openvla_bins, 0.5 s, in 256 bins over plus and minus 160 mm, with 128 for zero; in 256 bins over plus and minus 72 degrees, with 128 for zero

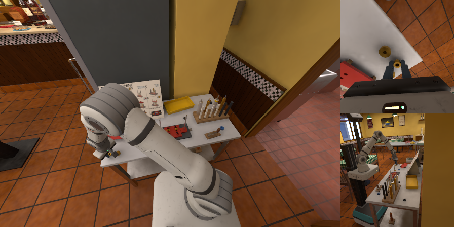R -380 253 711, -17 60 78, -42 67 -61, 20. Base. Camera 721, 0 -66 -75

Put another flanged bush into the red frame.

166 96 105 128 136 135 27 128 128 128
